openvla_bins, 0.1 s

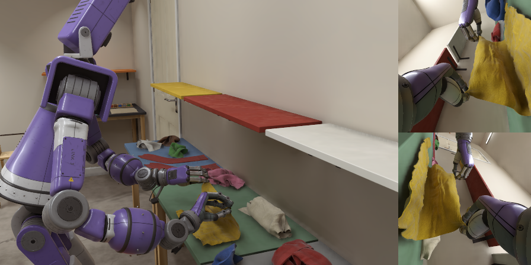R 86 237 1202, 93 12 35, -17 -70 69, 0, tips 15 41 122, 22 55 125, 4 53 124, -12 50 122. L 21 175 1425, 93 13 35, -37 36 85, 0, tips 15 -41 122, 21 -56 125, 4 -55 125, -13 -53 122. Base. Camera 605, -2 -98 -22

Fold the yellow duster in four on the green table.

129 128 128 128 127 123 0 128 128 128 128 128 128 128 128 128 128 128 128 131 126 129 130 128 126 2 128 128 128 128 128 128 128 128 128 128 128 128 128 128 128
